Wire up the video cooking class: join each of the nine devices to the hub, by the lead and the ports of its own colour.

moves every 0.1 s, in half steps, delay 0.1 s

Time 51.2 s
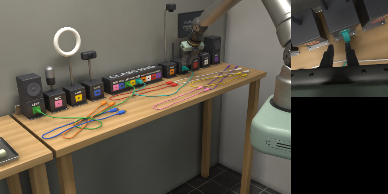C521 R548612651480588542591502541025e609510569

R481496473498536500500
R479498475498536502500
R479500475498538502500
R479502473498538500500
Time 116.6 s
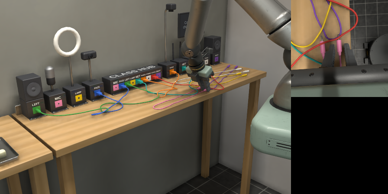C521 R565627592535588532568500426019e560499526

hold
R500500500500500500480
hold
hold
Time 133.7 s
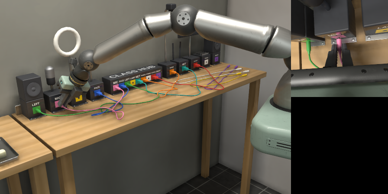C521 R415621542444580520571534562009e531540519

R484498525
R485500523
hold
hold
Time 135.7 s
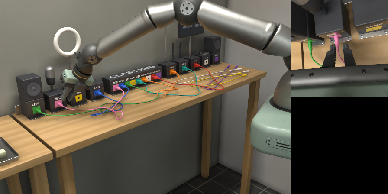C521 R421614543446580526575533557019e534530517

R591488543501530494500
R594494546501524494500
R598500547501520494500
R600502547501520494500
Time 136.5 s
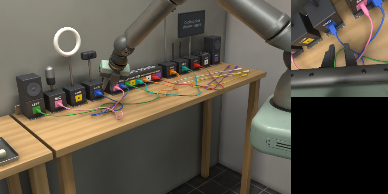C521 R461611563465583544593526527020e546506509

R600500549501520494500e528472504
R598500547501520494500e524474503
R598500547499520496500e524476503
R598500547499520496500e523480507
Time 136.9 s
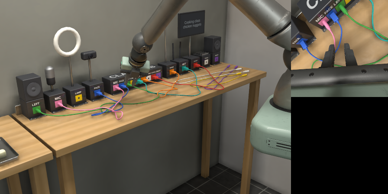C521 R483611574474584549597523512020e552499509

R598502547499518496500
R600500547499520496500
R600500547499520496500
R598500547499520494500
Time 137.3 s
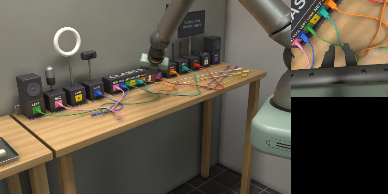C521 R507611586485585551598520496020e558494512

R600500547499520494500
R598500547499520496500
R598500547498520498500
R598500547497518495500
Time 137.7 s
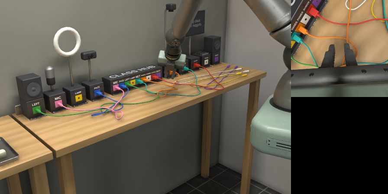C521 R526611595495585552597517483020e562492515

R598500547497518495500
R598500547499520496500
R598500547499520496500
R598500547498520498500e535496543
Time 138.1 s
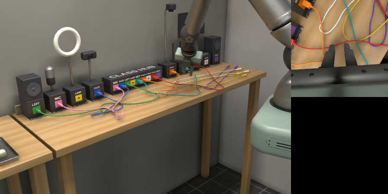C521 R548611606505586551594513469020e567491523

R598500547497520497500
R599500545497520495500
R596500546499518496500
R598498547498518498500
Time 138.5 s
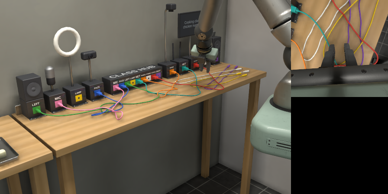C521 R569611617514587547588510454020e575491532

R598498547497520497500
R598500547497520497500
R594500546497518497500
R599500545497520497500
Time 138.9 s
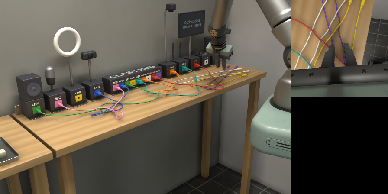C521 R590611627523587543581507442020e583492542

R595504544498522498500
R589510543497524497500e539524546
R576518536495526497500
R563528531495528497500
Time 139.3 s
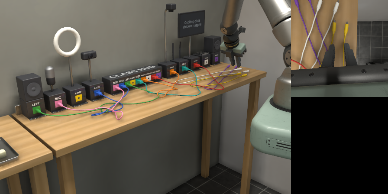C521 R613613638532588535569503427020e594498555

R542528522497526497500
R528522512498518498500
R515512505498510500500
hold
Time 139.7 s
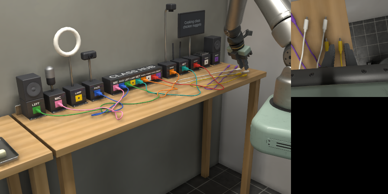C521 R622618642539588526556500417020e595505561

hold
hold
hold
R500520500
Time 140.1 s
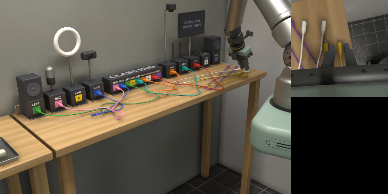C521 R622618643539588526555500417020e595505561

R498538500500502498500
R498542500
R498530502
R502516500
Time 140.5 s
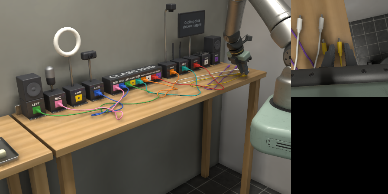C521 R622625643540588525554500416020e592509564

hold
hold
R500500500500500500480
hold
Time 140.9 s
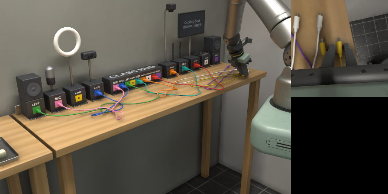C521 R622627643540588525554500416020e592510565

hold
hold
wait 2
R498478498500494500500
R496458489500488500500
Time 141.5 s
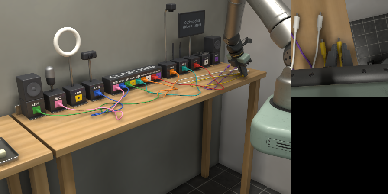C521 R622627643540588525554500416009e592510565

R485456458500484502500
R472470424500482502500
R464478406500480500500e477442431
R461486401500480500500e473450430
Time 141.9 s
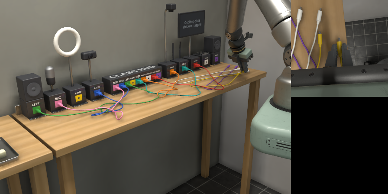C521 R619618634536588530564500423009e591500555

R456490404498480500500e467458429
R449490407498478500500e463464428
R445490410500476500500e461470426
R438492412500476500500e458474421
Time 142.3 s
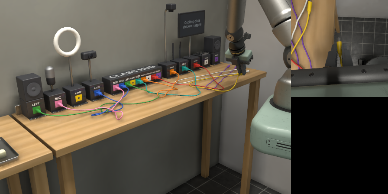C521 R609616612531588535575500434009e584490539

R433494415498476500500e458482421
R430494419498474498500e461484417
R425492422500472500500e467486417
R420494427500472500500e473488418
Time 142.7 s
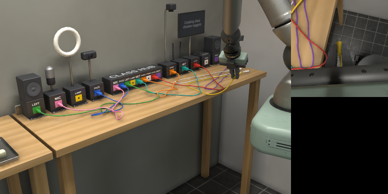C521 R595614593524588541587500450009e575486521

R415494434500472500500
R409494439500470500500
R404494444500468500500
R400494451500466500500
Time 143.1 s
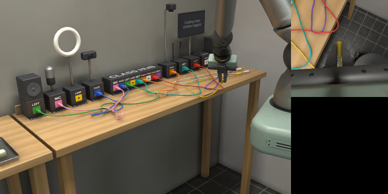C521 R577612578514588545596500470009e571484504

R396492462498466500500
R393492474498466500500
R393490494500466502500
R394488515500466502500
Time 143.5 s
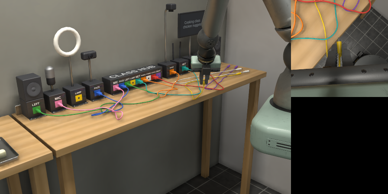C521 R554611569503588547600499496009e572482497

R399486539500470500500
R404486554500472500500
R408486561500472502500e505512577
R412484564500474502500
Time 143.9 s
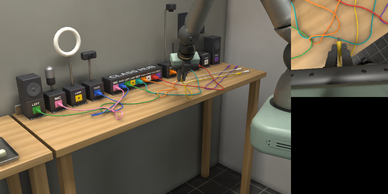C521 R532608575492588546598499519009e571484506

R412484564500474502500
R410488562500474500500
R413498558500474500500
R415514551500472502500
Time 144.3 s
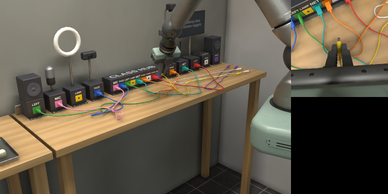C521 R509604590482589543591499541009e570491526

R422532538500470502500
R430548527500472502500
R444554520502478500500
R459552517502482500500
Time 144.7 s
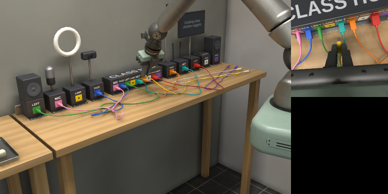C521 R494611597474589538582500557009e566499537

R475542511500488500500
R487530511500494500500
R493516505
hold
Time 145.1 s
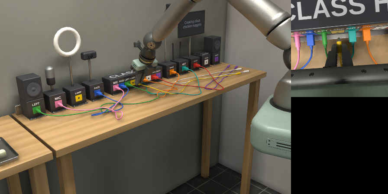C521 R488620600470589536577500564009e562508543

hold
hold
hold
R497500505500498502500
R493500513
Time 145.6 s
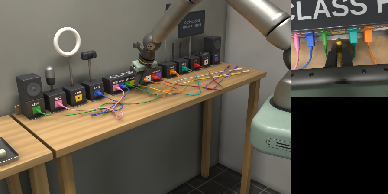C521 R487621600470589536576500565009e562508543

R491500514
R491498512
R491500512
R488500516
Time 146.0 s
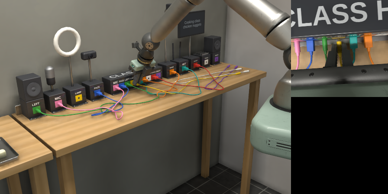C521 R486621603470589535576500565009e562510545

R483500523503502503500
R482500525
R485498521505500505500
hold
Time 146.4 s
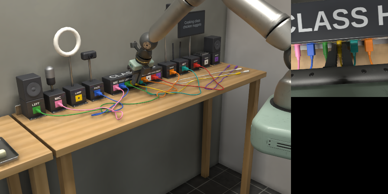C521 R484621604470589535576500565009e562512547

hold
R493498513503500503500
R496498507
R499498504503500503500
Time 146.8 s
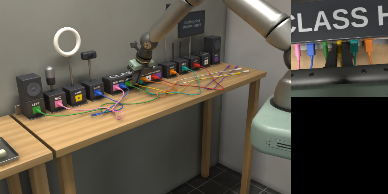C521 R484621604470589535576500565009e562512547

R500498500502500500500
hold
hold
R502498500500500500510
R502498500500500500507
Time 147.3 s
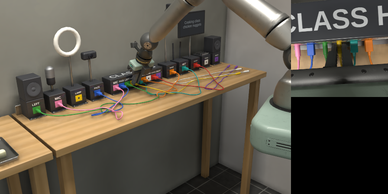C521 R484621604470589535576500565014e562512546

R500496498
R506482491
R515466487500504500500
R530462494500516500500
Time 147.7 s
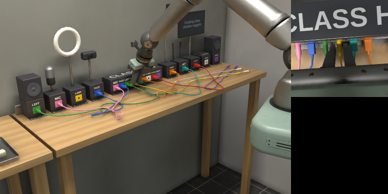C521 R485619604470589535576500565016e563510545

R542470505500526500500e510468474
R560480518500532500500e509472477
R572486526500536500500e509476479
R585492531500536500500
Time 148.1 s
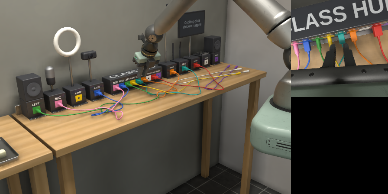C521 R494612605476588540586500551016e565503540

R598498537500534498500
R604500538500532498500
R602500537500530500500
R602500537500530500500
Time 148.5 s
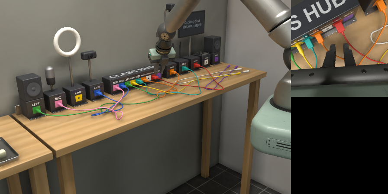C521 R515611613487588545596500527016e568498537

R602500537500532500500
R603500535500532500500
R604500538500532498500
R602500537500532498500
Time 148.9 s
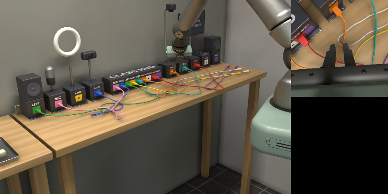C521 R537611621498588547600501504016e573496539

R600500537500532500500e526500520
R602500537500530500500e529500525
R602500537500530500500e527502525
R600500537500532500500
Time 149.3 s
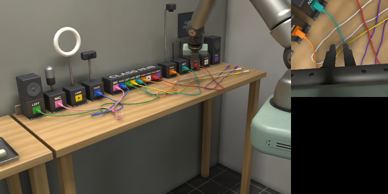C521 R560611630509588546598500480016e578496543

R600500537500532500500
R602500537500532498500
R600500537500530498500
R600500537500530500500
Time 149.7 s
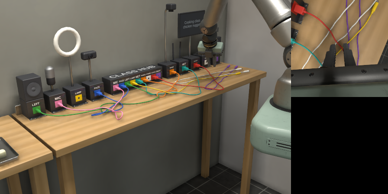C521 R582611638520588542590500457016e583497549

R600502537500532500500
R593508533500532500500
R583514531500534500500
R568522526500534500500
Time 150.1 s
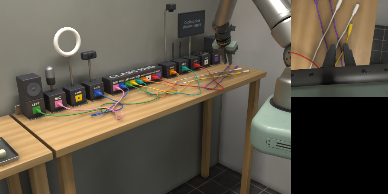C521 R603612647530588536577500437016e589502556

R551530520500530498500
R532526511500522498500
R521516507500514500500
R510506502500508500500
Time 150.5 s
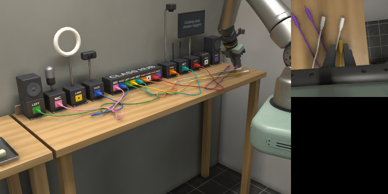C521 R615617651537588528561500421016e590509563

hold
hold
hold
R498516500
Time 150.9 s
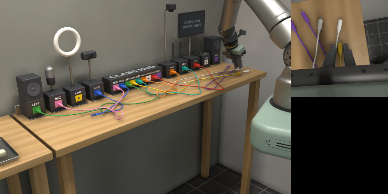C521 R616618652538588527558500419016e590511564

R498530500
R498534500
R500526498e502512509
R503514495
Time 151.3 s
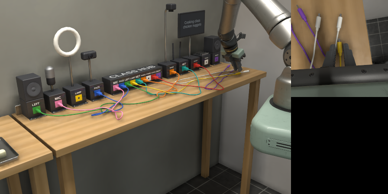C521 R616624651538588527558499419016e589514566

R508504490
R509500486
R509500488
R506500493
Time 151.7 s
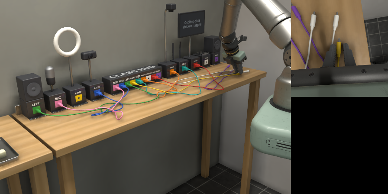C521 R618625649538588527558500419016e590513566

R501502496
R500506500
R500510500
hold
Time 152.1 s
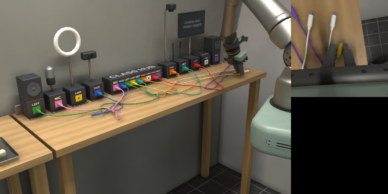C521 R618626648538588527558500419016e590513566

hold
R500502500
hold
hold
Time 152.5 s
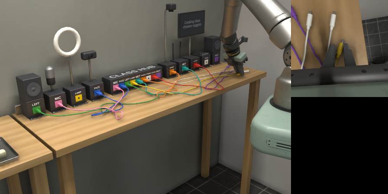C521 R618626648538588527558500419016e589513566

R500502500500502500492
R500502500500502500492
R500502500500500500495
R500502500500500500495
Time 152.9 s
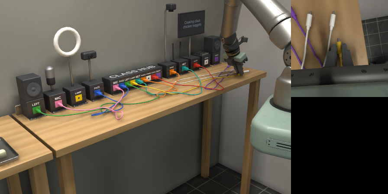C521 R618626648539588527558500418010e589514566

R500502500500500500495
hold
hold
R500480498502494502500
R503458488502490502500
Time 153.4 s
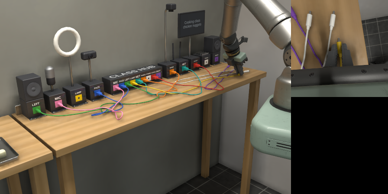C521 R618626648538588527558500419009e589514566

R514458456500492500500
R522476421500494500500
R526486401500496500500
R526490395500496500500
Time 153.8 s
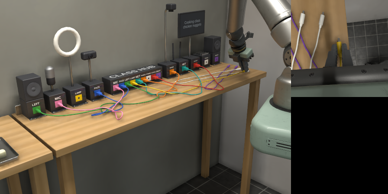C521 R622619636536588531563501423009e591503558

R520494394500496500500
R510494394500496500500
R488494399498494500500
R464494404498490500500
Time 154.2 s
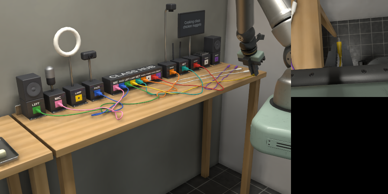C521 R625617613534588532566502425009e587493546

R439496417500488500500
R422496429502486500500
R414496437500486500500
R409496441500486502500
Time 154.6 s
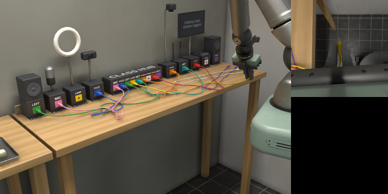C521 R611616595531588536573502432009e577489530

R406496442502484502500
R406496444502482502500
R404494444500480502500
R406494446500480502500
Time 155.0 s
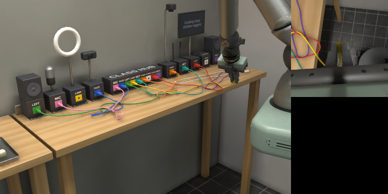C521 R591615582525588540581504442009e568487513

R404492445502478502500e493492429
R403490447502476502500e501492433
R403490447502474502500e505492440
R403490449502474502500e508494446
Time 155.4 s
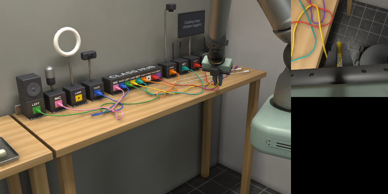C521 R570613570516588545590505457009e567485496

R400486453500474502500e510494455
R399484457499474504500e512494464
R397482458501474504500e512494472
R398480461502474502500e511494480
